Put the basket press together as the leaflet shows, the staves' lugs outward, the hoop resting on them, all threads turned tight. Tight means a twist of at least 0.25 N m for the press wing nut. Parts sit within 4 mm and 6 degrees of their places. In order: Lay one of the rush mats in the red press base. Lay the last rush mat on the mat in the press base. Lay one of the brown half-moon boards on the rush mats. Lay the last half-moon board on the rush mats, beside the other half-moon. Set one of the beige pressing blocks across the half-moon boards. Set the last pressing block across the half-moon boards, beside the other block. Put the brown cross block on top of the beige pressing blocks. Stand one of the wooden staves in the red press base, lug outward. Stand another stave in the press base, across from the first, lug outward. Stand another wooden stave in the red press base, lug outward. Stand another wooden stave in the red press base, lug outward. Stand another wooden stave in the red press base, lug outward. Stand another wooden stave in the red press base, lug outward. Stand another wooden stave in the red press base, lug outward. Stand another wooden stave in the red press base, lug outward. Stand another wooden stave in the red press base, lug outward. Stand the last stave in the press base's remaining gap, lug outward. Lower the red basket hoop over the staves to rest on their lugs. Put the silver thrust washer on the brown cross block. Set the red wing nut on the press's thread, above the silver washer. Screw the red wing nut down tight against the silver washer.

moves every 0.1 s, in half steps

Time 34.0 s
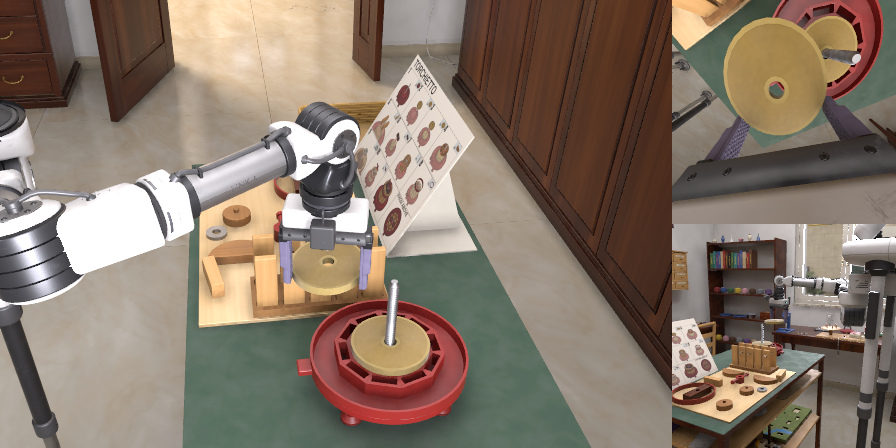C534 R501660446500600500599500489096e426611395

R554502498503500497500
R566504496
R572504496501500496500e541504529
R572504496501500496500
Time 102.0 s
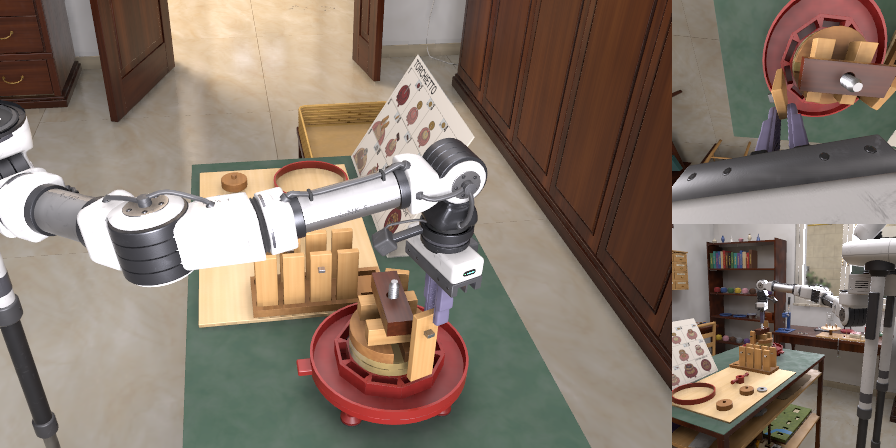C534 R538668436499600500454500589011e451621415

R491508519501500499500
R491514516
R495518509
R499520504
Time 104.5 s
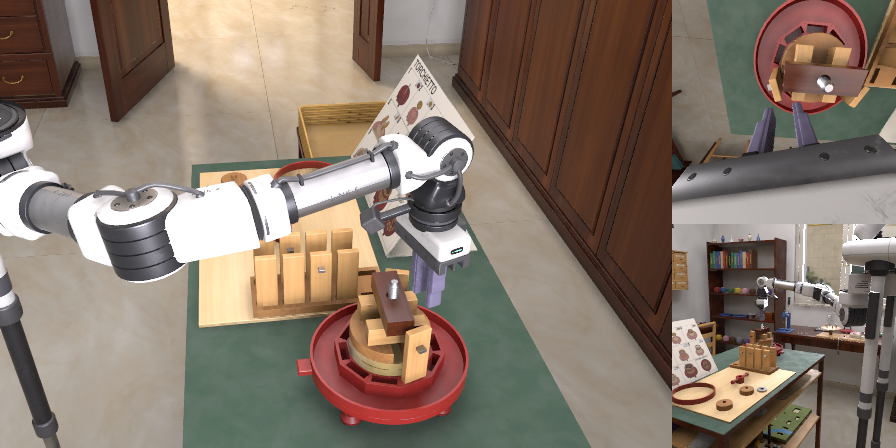C534 R533661442501600501456500590024e449618413

R419480561501510501500e460482461
R411504570501512501500
R408518573501514501500
R408522573500514503500
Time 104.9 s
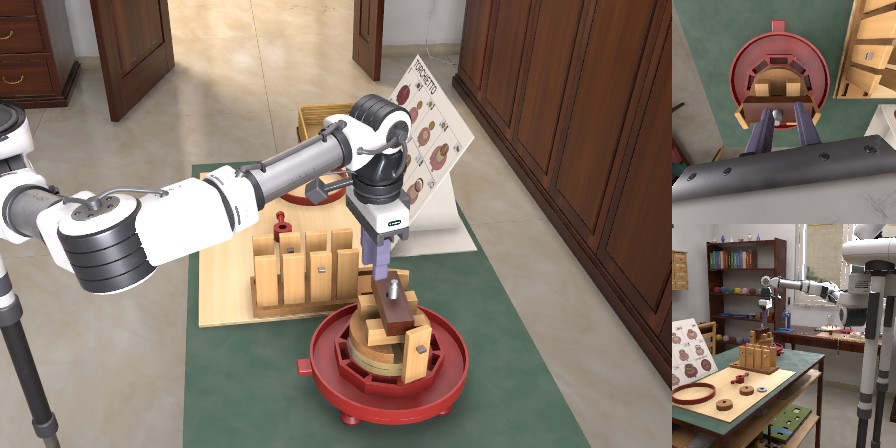C534 R515662457501600500464500593028e441616406

R407522572500512503500e478498480
R407522572501512501500e481492485
R408522573501512501500e485492489
R410520572501512501500e494494497
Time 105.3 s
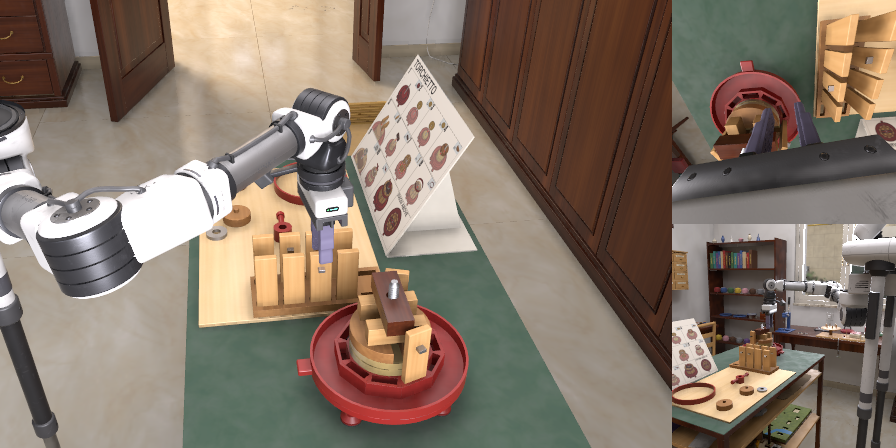C534 R496666471501600499472501596028e437615402

R410520572501512501500e499498499
R408522573503514503500e504498504
R410528572503512503500e512496514
R412536569500512503500
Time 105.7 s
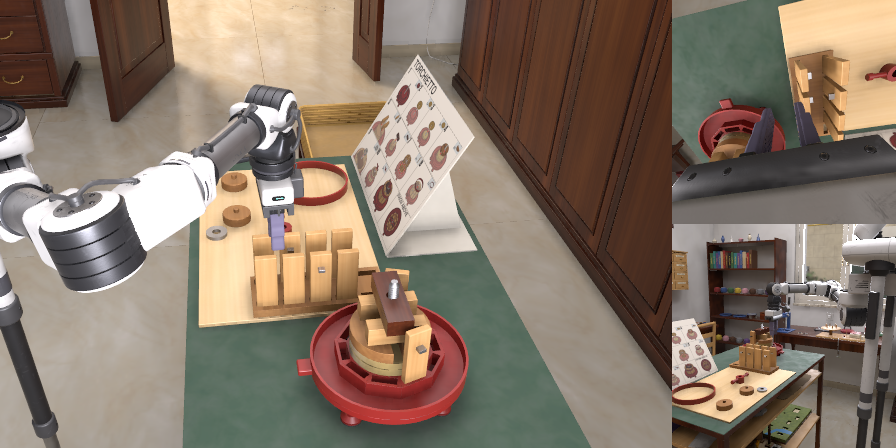C534 R477671486500600500481501598028e438613403

R430542555500510503500
R458546534
R481538515501502501500
R492518506
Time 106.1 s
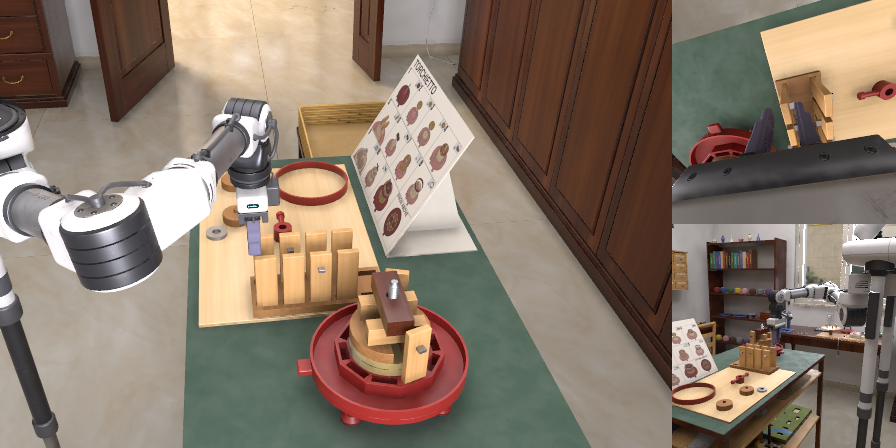C534 R469679492500600499485501599028e442616406

hold
R500500500
hold
hold
R504518498
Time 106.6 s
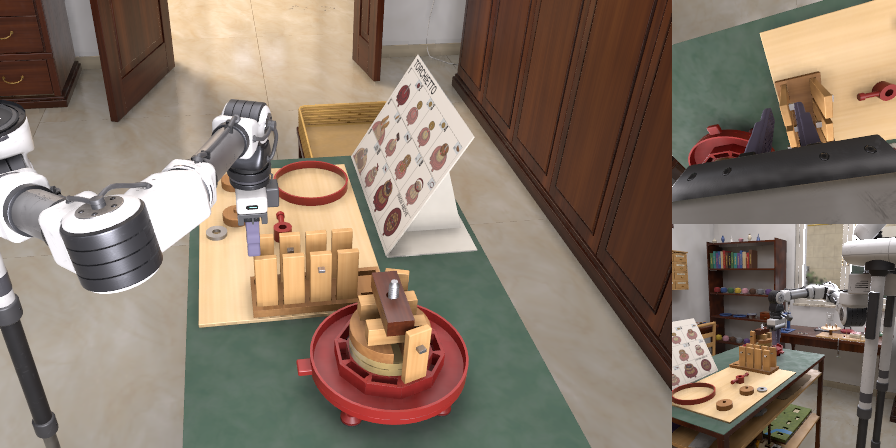C534 R469679492499600500485500599028e442616406

R506536497e503510500
R506544497
R501536499
R500522500
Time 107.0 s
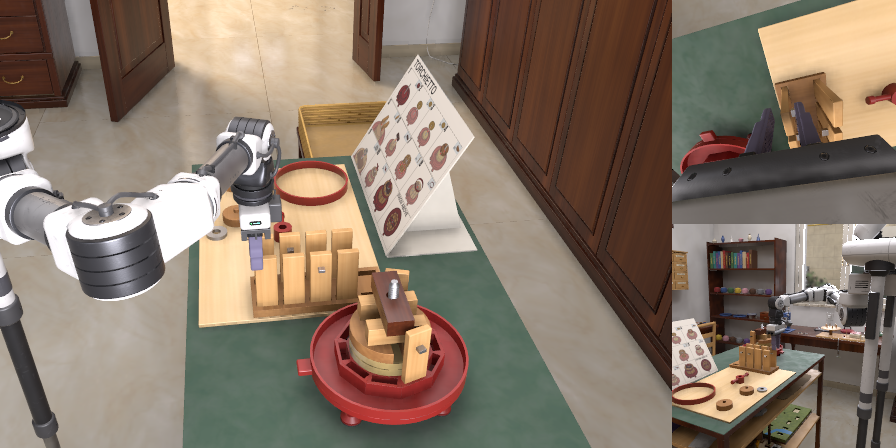C534 R470687492499600500485500599028e443619406

hold
hold
R500500500501500499472
hold
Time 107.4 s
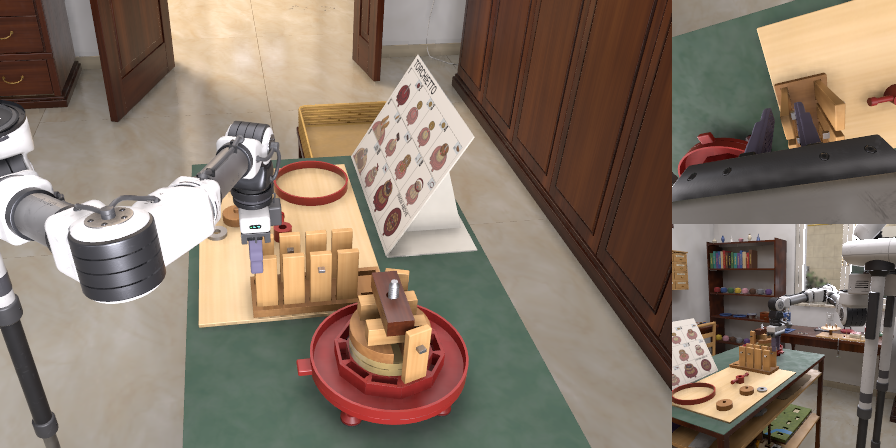C534 R470688492500600500485500599028e443620406

hold
hold
hold
hold
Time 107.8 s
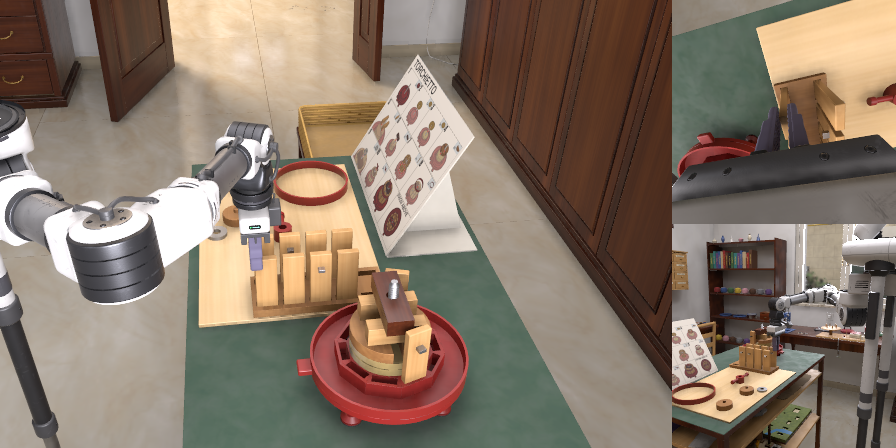C534 R470688492500600500485500599011e442620405

hold
hold
R500480500
R500458500
R500434500
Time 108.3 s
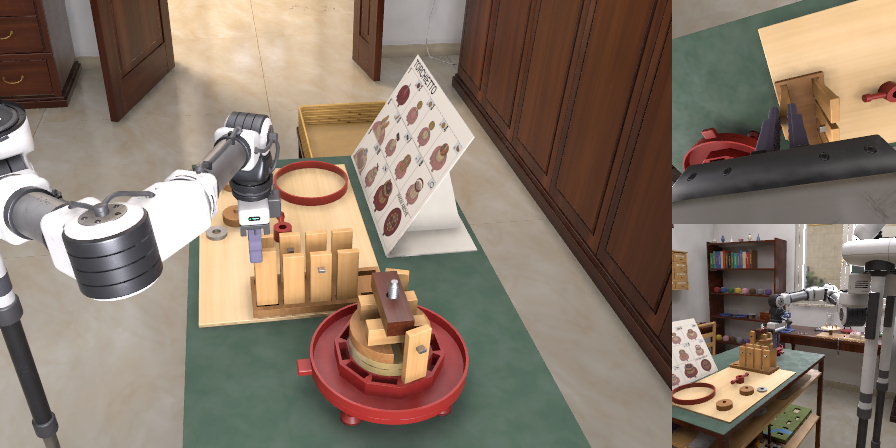C534 R470683492500600500485500599011e442618405

R500418500e489460503
R503404500e487452505
R503398500e486452506
R504396498e488456508
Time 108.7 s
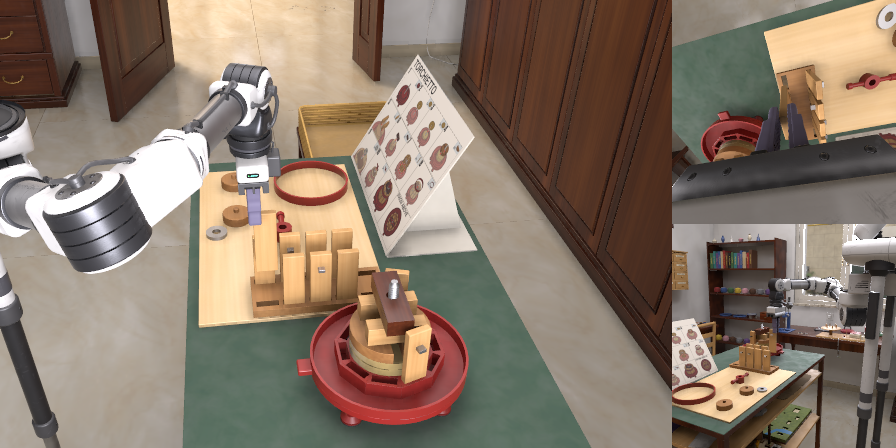C534 R470662492500600500484500599011e439609406

R514404494500498500500e489464506
R544442478500490500500e497488503
R573488462500484500500e506514500
R589520454499480501500
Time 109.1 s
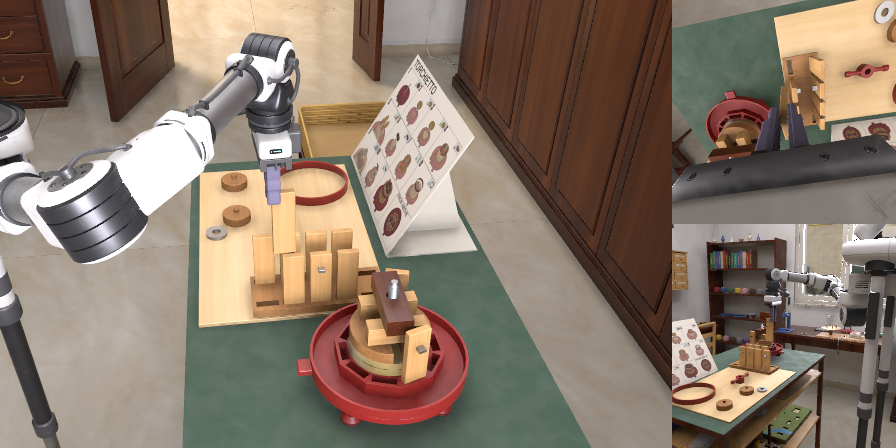C534 R481653486499600501477499597011e438606407

R591532451499480499500
R593534452499480499500
R590536452499480499500e519530506
R589538454499480499500e519526509
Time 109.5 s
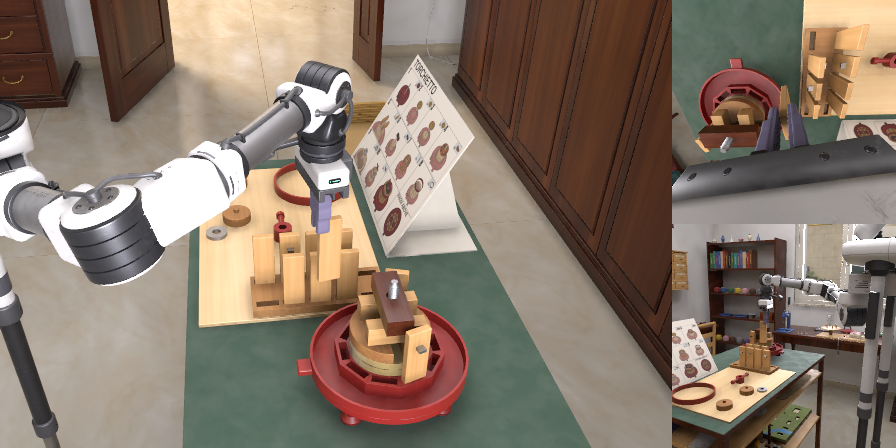C534 R500660476498600500463499593011e442614407

R583540457497482497500e517524511
R564538466499486499500
R542532478499492499500
R519520491500496497500
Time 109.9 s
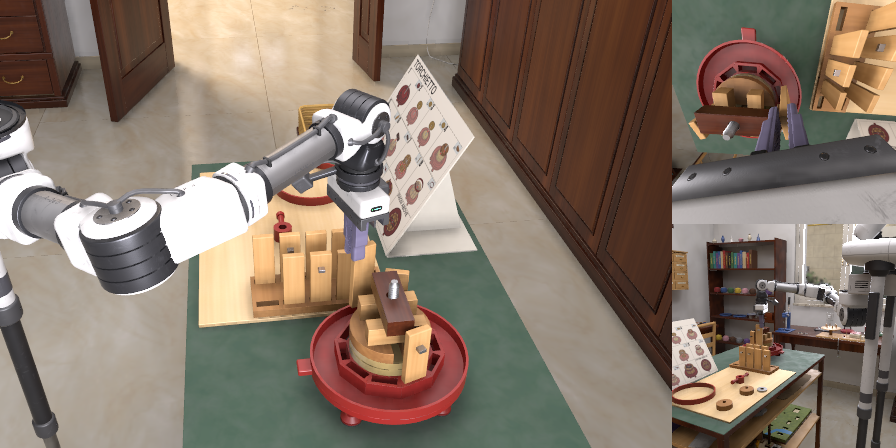C534 R511667470499600500455500589011e445619409

hold
hold
hold
R507504493
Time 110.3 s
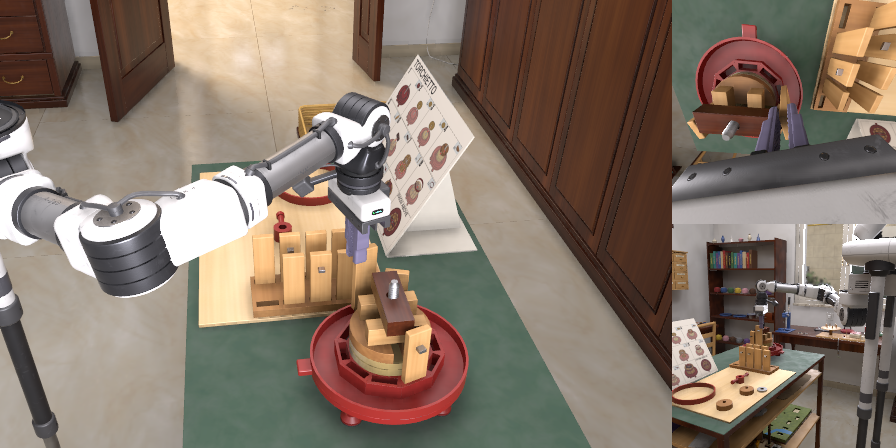C534 R511667470500600500455500589011e445620409

R511510485
R509516484
R507518490499500499500
R504520496
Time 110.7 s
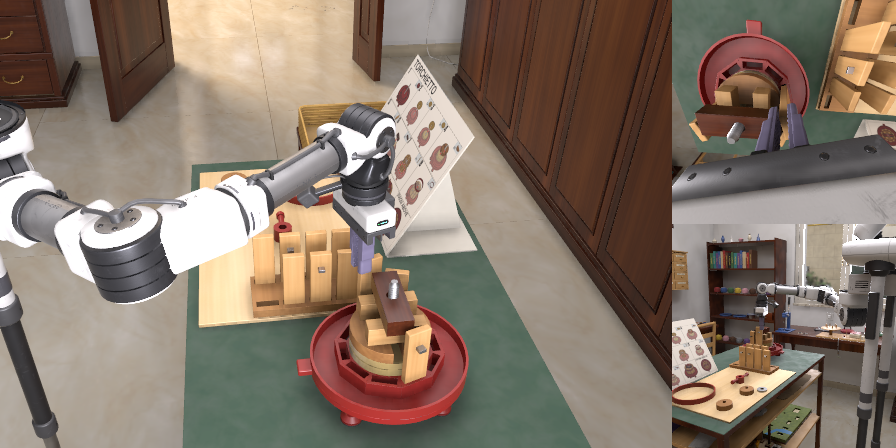C534 R513671467500600499455500589011e445621408

R500522500
R497526500
R500530500e498510496
R500526500
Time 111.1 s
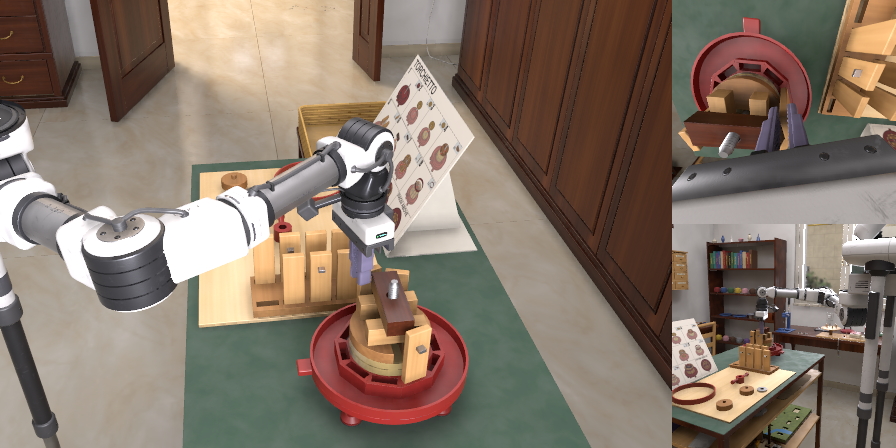C534 R513676467500600499455501589011e445624408

R500518500
R500510500
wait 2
R500502500500500500513
hold
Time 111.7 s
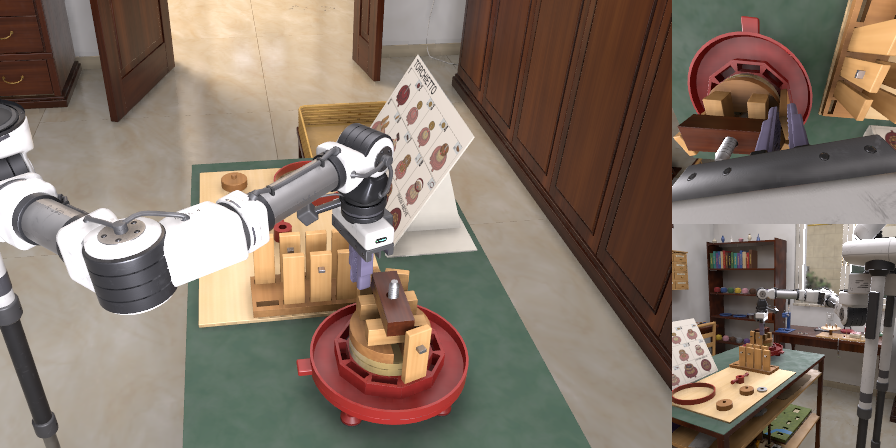C534 R513678467500600499455501589011e445625407

hold
hold
hold
hold
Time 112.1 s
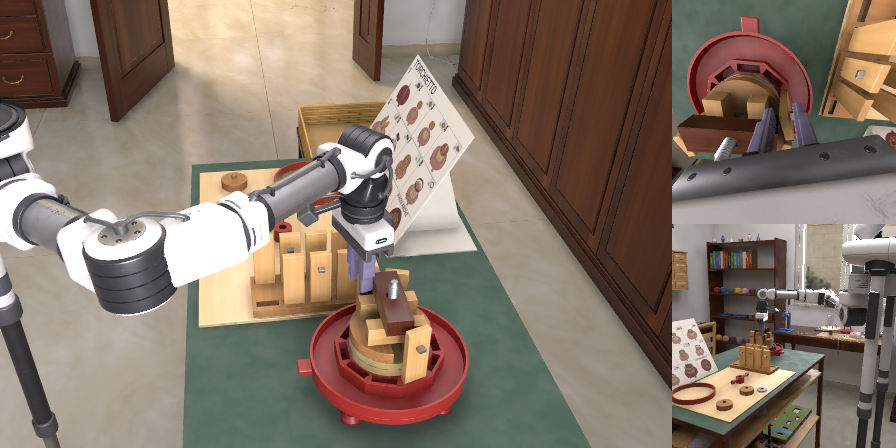C534 R513678467500600499455501589024e445625407

R500490500
R500474500
R500454503
R500436506e502466510
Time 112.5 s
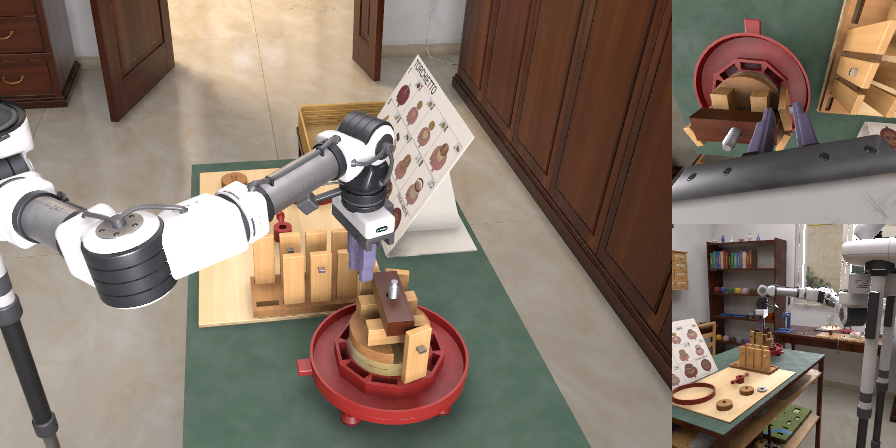C534 R513671468500600499455501589024e445623408

R503444527500508500504e512466522
R503478562500518500500e527480539
R506512587500524500500e539498549
R507534593500526500500e540510551
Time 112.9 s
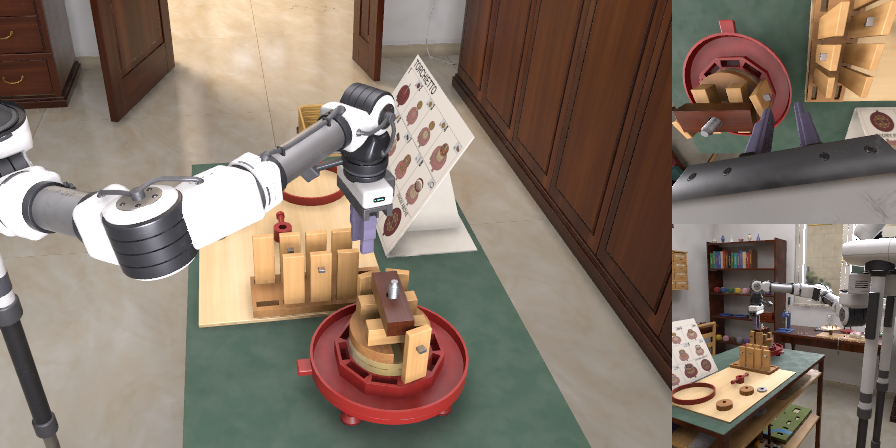C534 R514668481500600499467501594028e450618415

R504542588501526501500e539514552
R502546583501524501500e536516552
R503542568501520499500
R503536547501512499500
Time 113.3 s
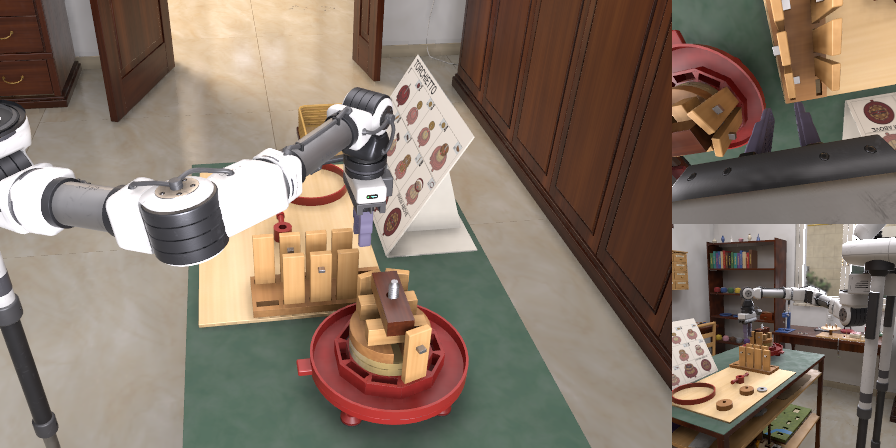C534 R515677497500600499482501598028e458621425

R501526523500506500500
R500512508
hold
R500498500501500499500
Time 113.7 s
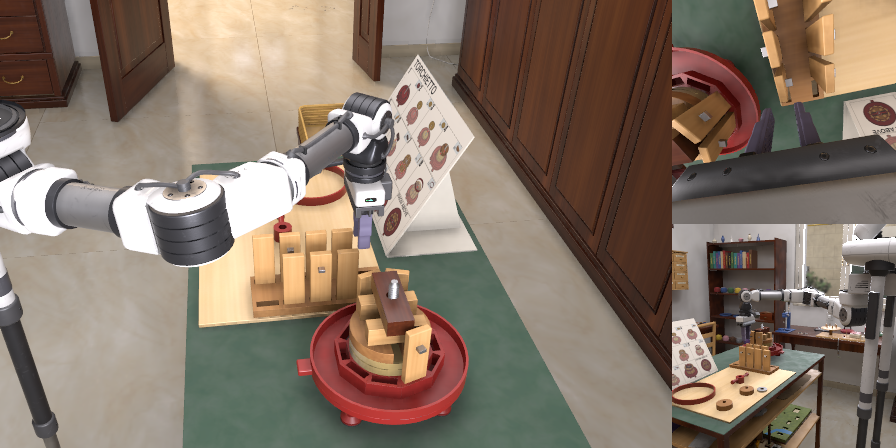C534 R515680499499600499484501599028e459623427

hold
R500500500
R497510500
R493526502501502501500
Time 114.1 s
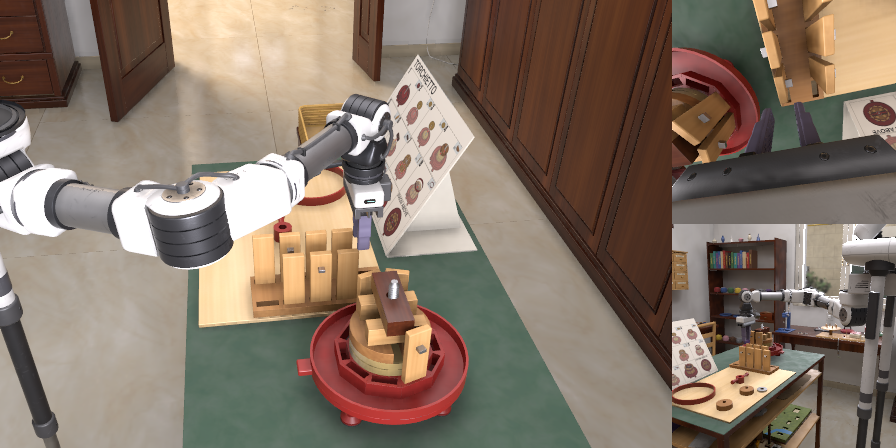C534 R514681499500600500484500599028e459624427

R493538502
R497542500
R499532499
R500516500
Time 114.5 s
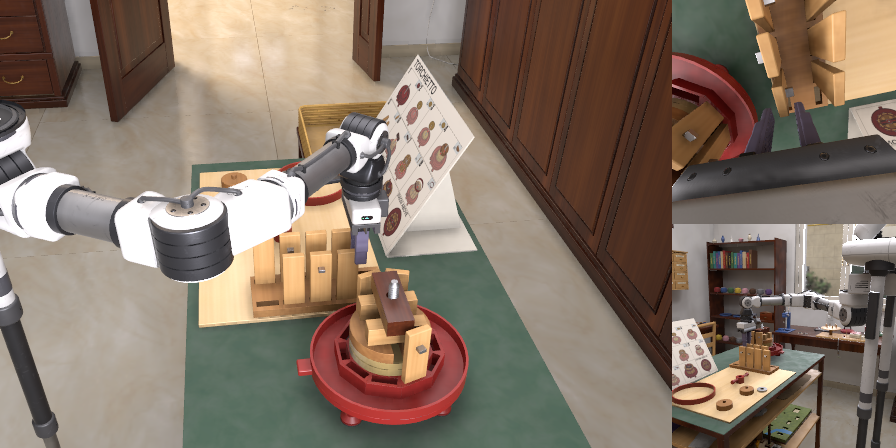C534 R514688499499600500485500599028e459628426

hold
hold
R500498500500500500472
hold
hold
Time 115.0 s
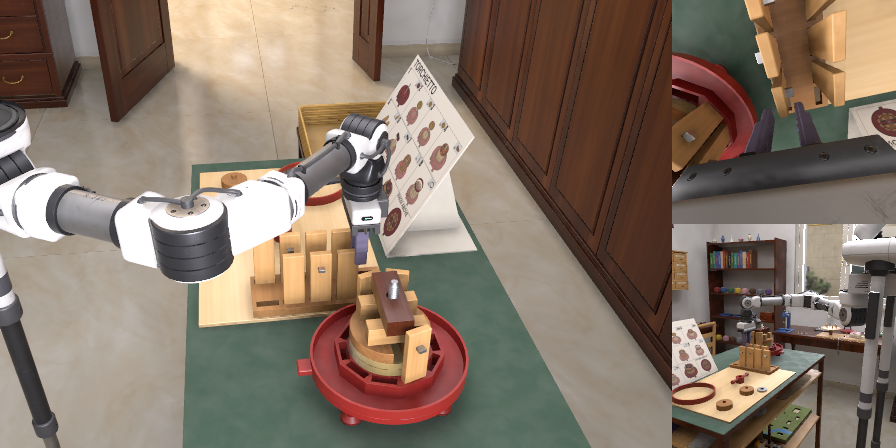C534 R514688499499600500485500599027e459628426

hold
hold
hold
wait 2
R500480500e500484503
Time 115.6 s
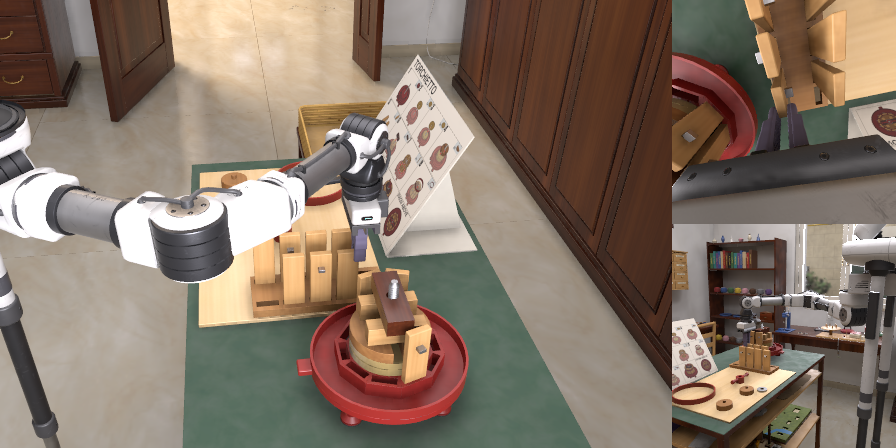C534 R514688499499600500485500599011e459628426

R500456500e499470504
R500428500e497460506
R500410500e496456507
R501396499e495450509
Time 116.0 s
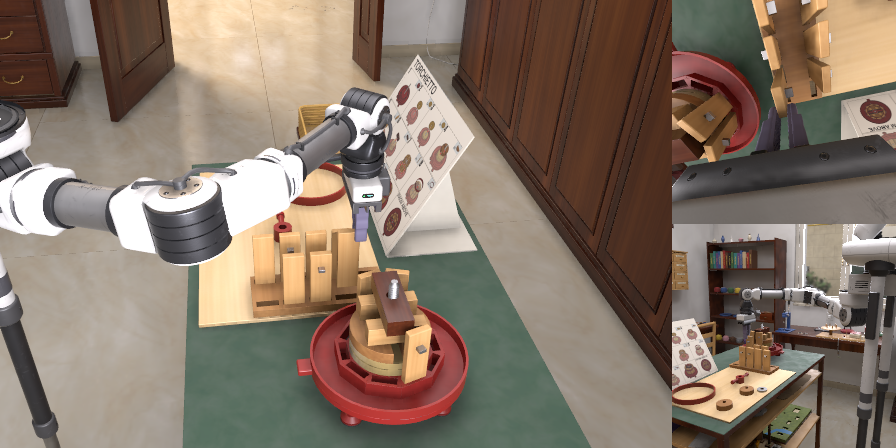C534 R514675499500600500485500599011e458621427

R501392496500494500500e493450510
R501392484500480500500e490452505
R502400469499464501500e486460498
R504422455497446500500e484472488
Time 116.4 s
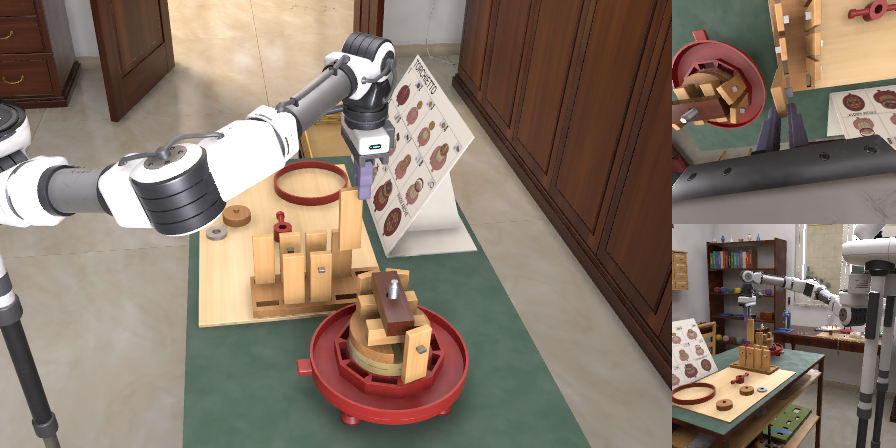C534 R514652496499600501471499596011e456611428

R503448446499434499500e483490477
R505466442499428499500e483500471
R503478440500426500500e485502472
R503482440499426501500
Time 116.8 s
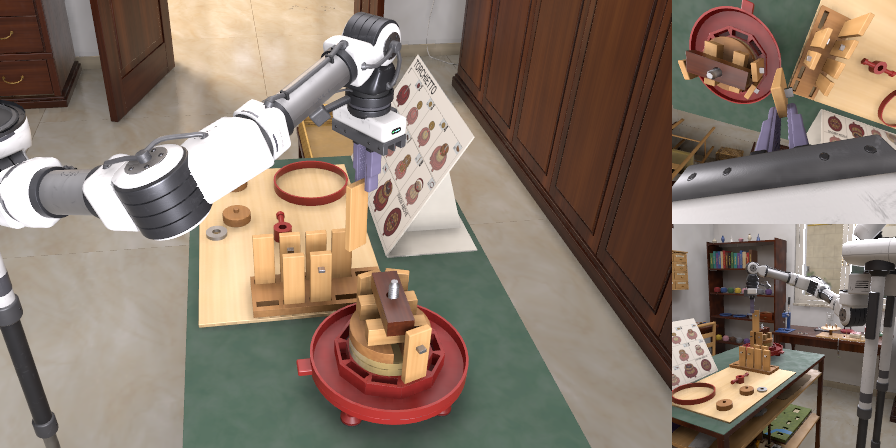C534 R515644484500600500428500570011e453610422

R503482440497428500500e481492474
R505482442499428499500e475482474
R503482440499426499500e475484474
R503482440500426500500
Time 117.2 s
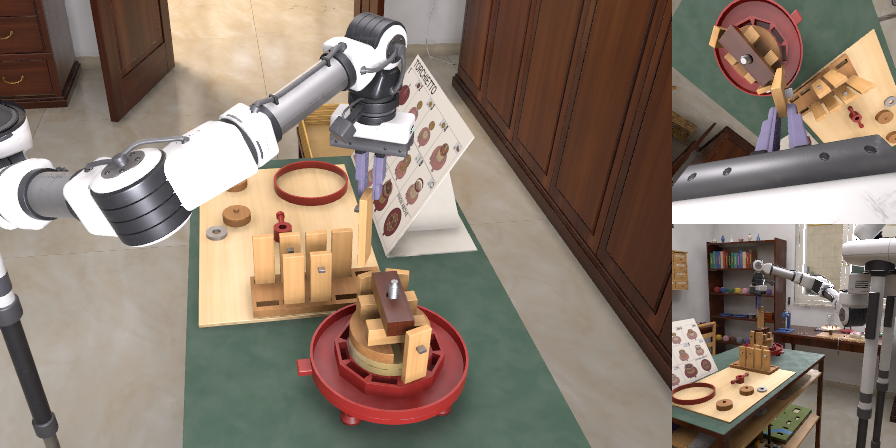C534 R515640472500600500403500524011e448608417

R505482442499426501500
R505482442497426500500e484494482
R505482442499426499500e474476481
R503480440500428500500e477484481
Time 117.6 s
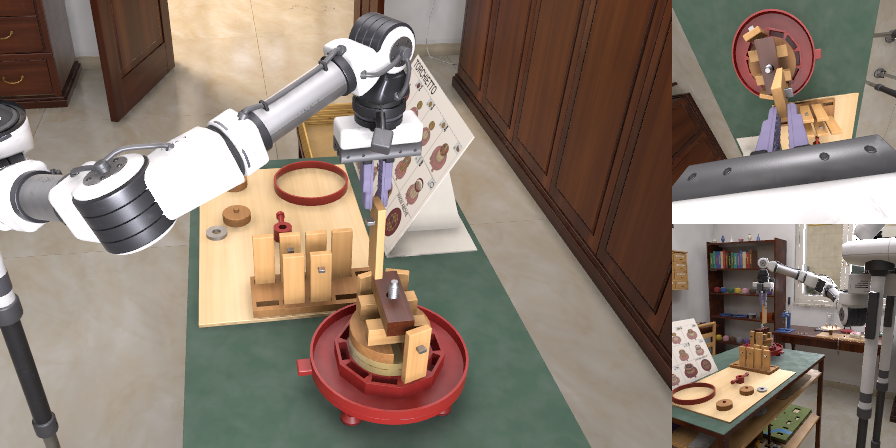C534 R516636459500600500404500471011e444607412

R503480440499428501500e487502485
R503482440497426500500e491506486
R503484440497426500500e487498488
R502486442500426500500e477480487
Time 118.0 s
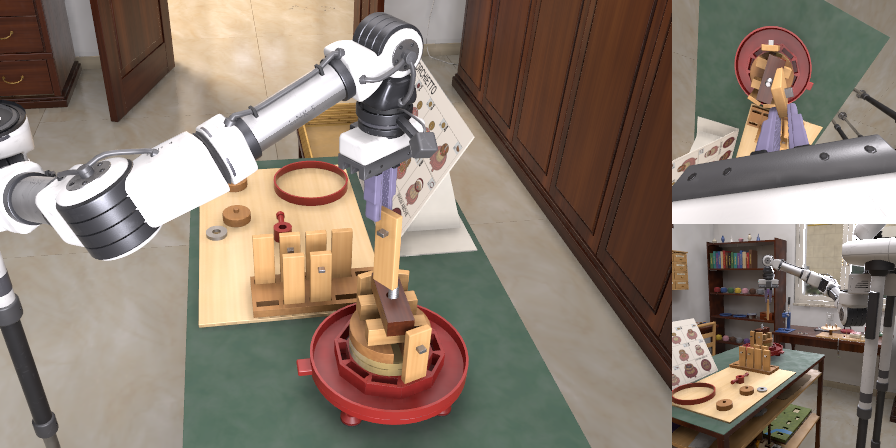C534 R517633448500600500428500431011e441607409

R502494442500426500500e478486485
R503522443499430501500e484512479
R505554450499438501500e489536474
R503586470500460500500e490550469
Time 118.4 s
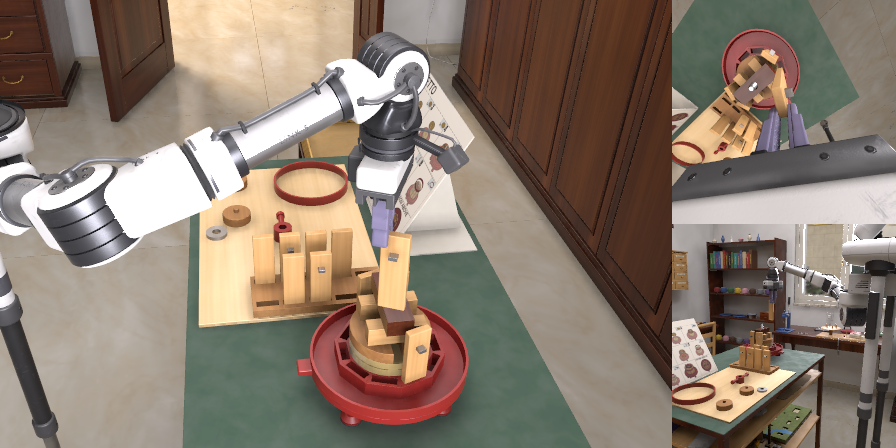C534 R518637435499600500476500403011e438608405

R499602486500480500500e492556471
R498610496e493558475
R500606500e492554479
R500588500e497546486
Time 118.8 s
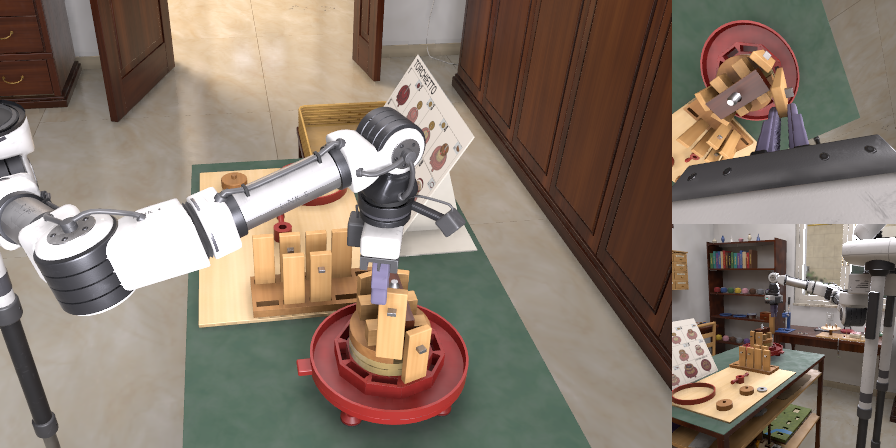C534 R518656433499600500484500401011e436620400

R500560500e495532490
R500530500
R500510500
hold
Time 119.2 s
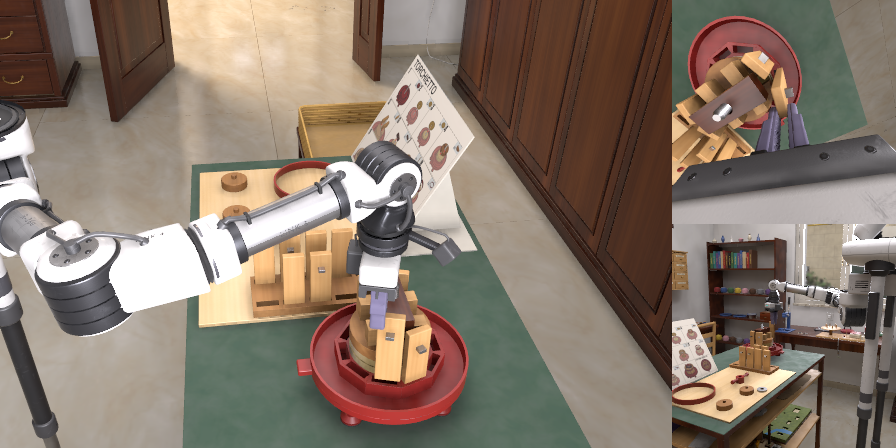C534 R518667433499600500484500401011e436625399

hold
R498506509
R495512517
R496518516
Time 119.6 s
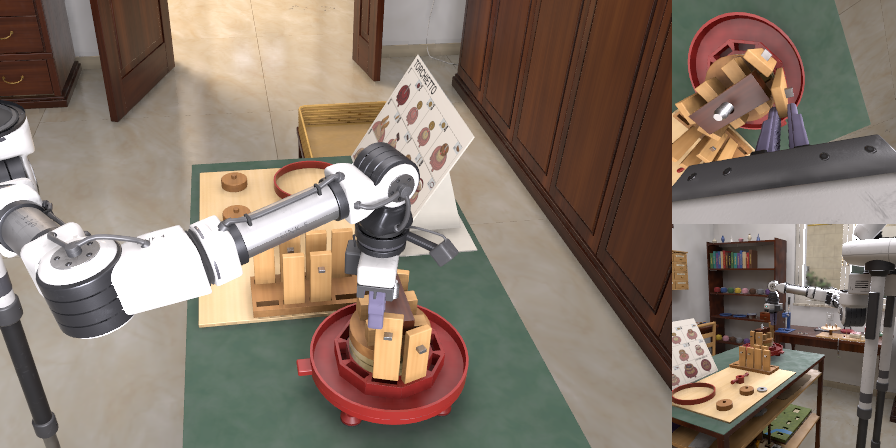C534 R517669435499600500484500401011e436625399

R498518509
R499520501503500500500
R500522500
R500526500
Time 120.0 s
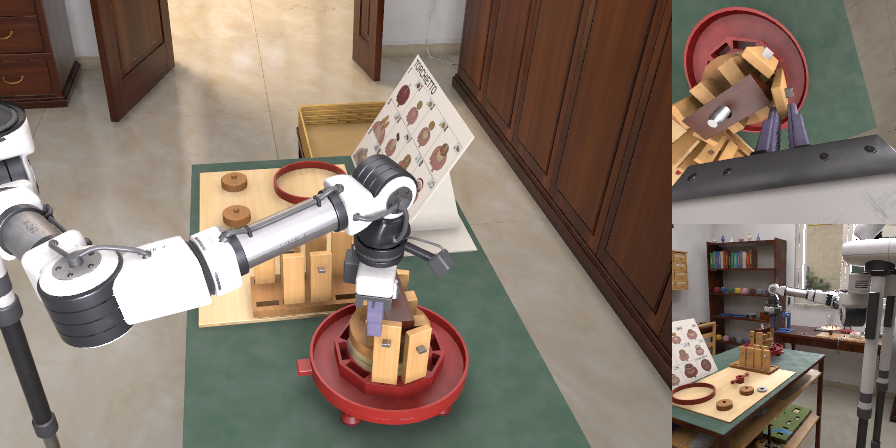C534 R517674436499600501484501401011e436628398

R500528500
R500524500e497506497
R499518501
hold
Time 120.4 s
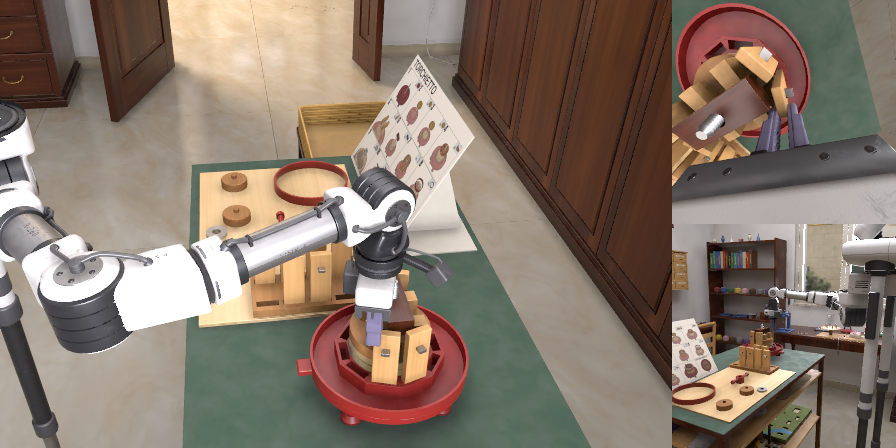C534 R517678436499600501484501401011e436630398

R500504500
hold
hold
R500500500
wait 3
R500500500500500500513
hold
hold
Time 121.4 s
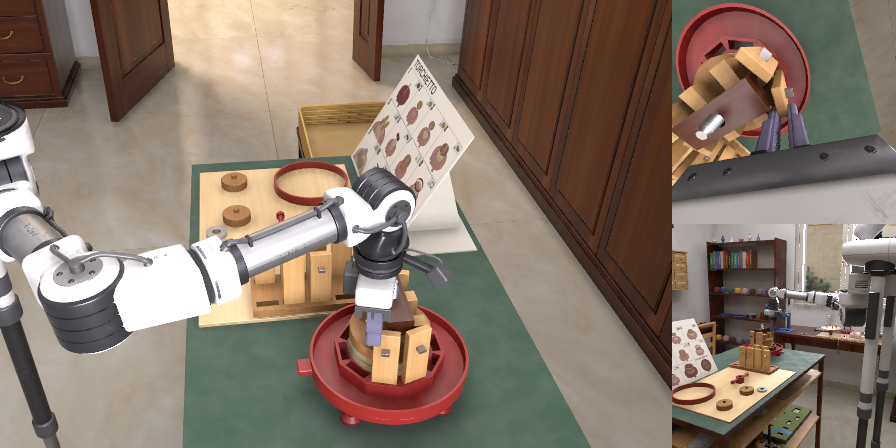C534 R517678436499600501484501401011e436630398

hold
hold
hold
hold
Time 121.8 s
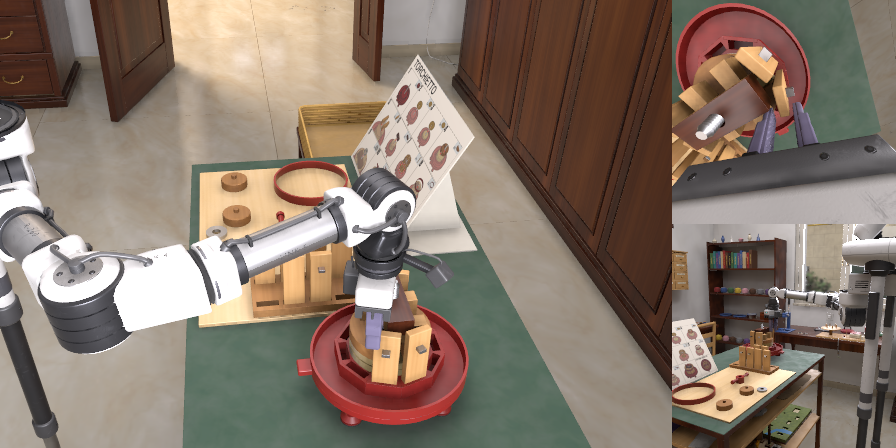C534 R517678436499600501484501401024e436630398

R500486500
R499470501
R487464523500496500500
R474472552500492500504
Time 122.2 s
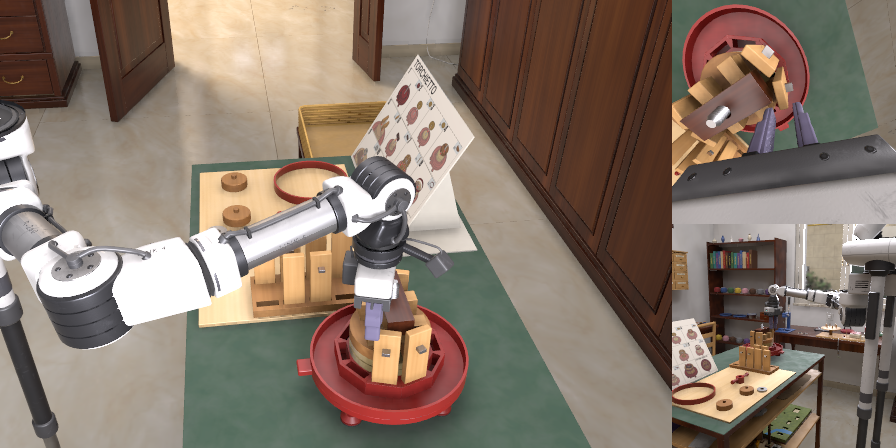C534 R516673438499600501485501401024e436628398

R461484578500488500500e500484503
R451496591500486500500
R447500596500486500500
R449502597500486500500
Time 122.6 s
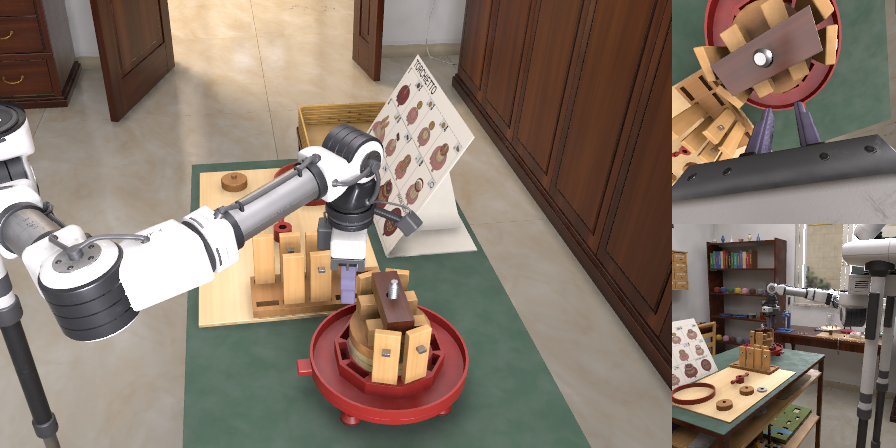C534 R507671455500600500494500400028e437627399

R449504597500486500500e522494520
R449504597500484500500
R447502596501484501500
R447504596501484501500e534496534
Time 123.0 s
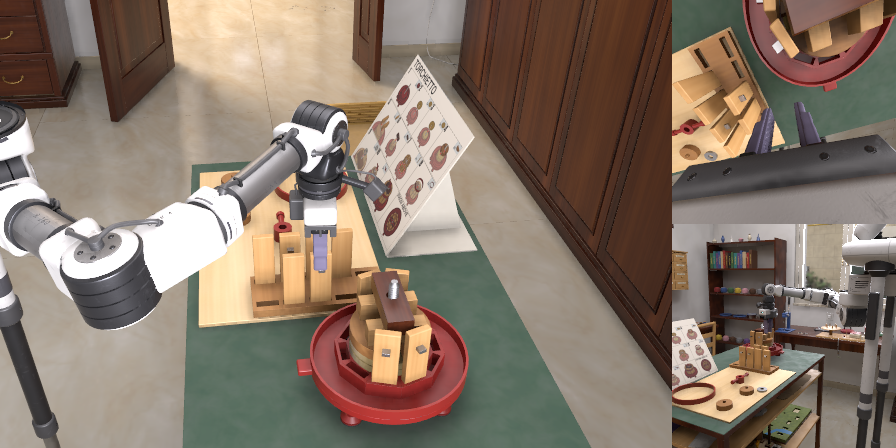C534 R496671475500600500505500400028e442626404

R450512593500486500500
R451522588500486500500
R465534565501490501500
R480540536
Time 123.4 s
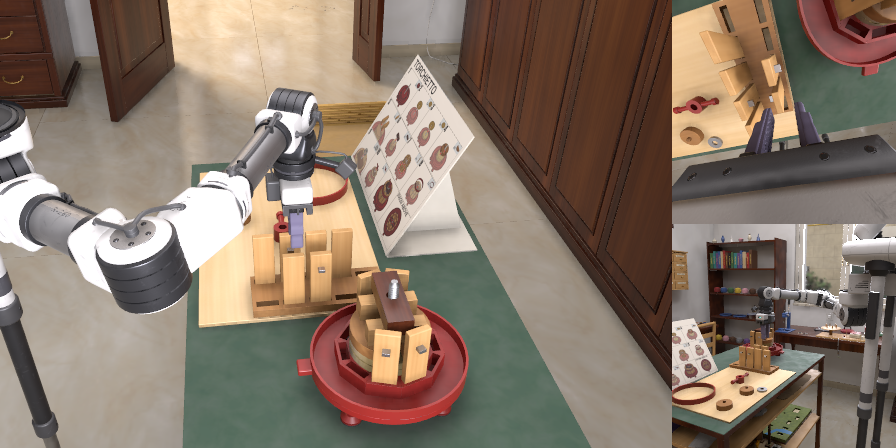C534 R487676493500600500515500401028e449627411

R493530513500498500500
hold
hold
R500500500
hold
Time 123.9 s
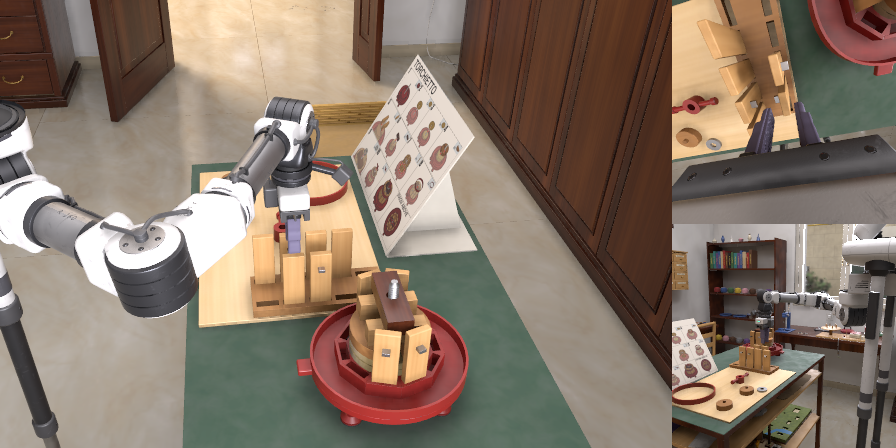C534 R486680495500600499516499401028e450629412

R499514499e499500499
R497532497499498501500e500506500
R499542499
R499540499
